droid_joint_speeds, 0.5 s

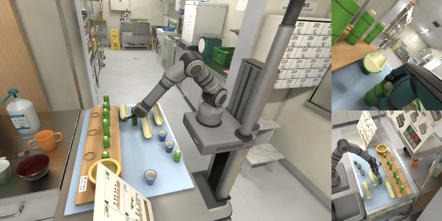R joints -21 38 -22 110 -56 49 133, 466 -138 49, 2 -26 -97, 7 -96 26, 29, tips 13 15 105, 18 58 106, 3 55 106. Torso joints 580. Base. Camera 534 706 651, -25 -81 -54, -97 25 6

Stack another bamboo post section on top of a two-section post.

[-0.01, -0.35, -0.03, 0.04, -0.02, 0.11, -0.31, 0.86, 0.001, 0.021, -0.004, -0.002, -0.010, -0.003, 0.000, -0.007, -0.003, 0.000, 0.000, 0.000, 0.000]
